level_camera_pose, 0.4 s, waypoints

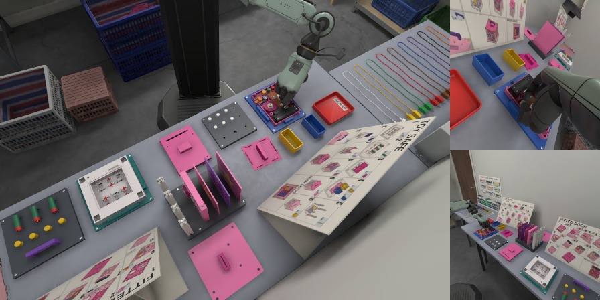R 243 740 579, 1 100 0, -62 1 -78, 0, tips 23 42 129, 25 66 131, 8 54 77, -13 51 68. Base. Camera 770, 1 89 45, 100 -1 0
R561685395501600500438501422000t500500500i500500500m500500500r500500500 B500500500

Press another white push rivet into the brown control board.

R561688395501600501438502422000t501507497i501494497
